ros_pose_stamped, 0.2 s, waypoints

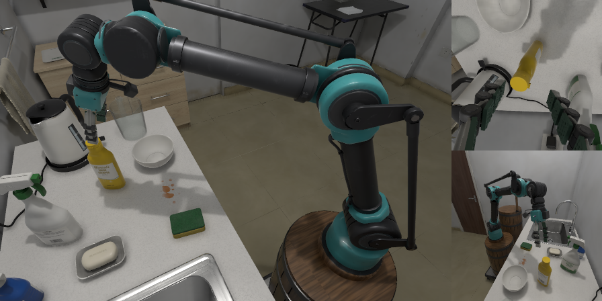R 664 574 279, 31 22 -93, -88 44 -19, 64. Camera 46 501 697, 64 -31 -70, -45 -89 -1
pose: {position: {x: 0.6638, y: 0.5741, z: 0.2789}, orientation: {x: -0.527, y: 0.828, z: 0.008, w: 0.192}}
gripper: {position: 0.0641}

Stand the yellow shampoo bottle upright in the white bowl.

pose: {position: {x: 0.6871, y: 0.5886, z: 0.2591}, orientation: {x: -0.538, y: 0.819, z: 0.006, w: 0.199}}
gripper: {position: 0.0611}
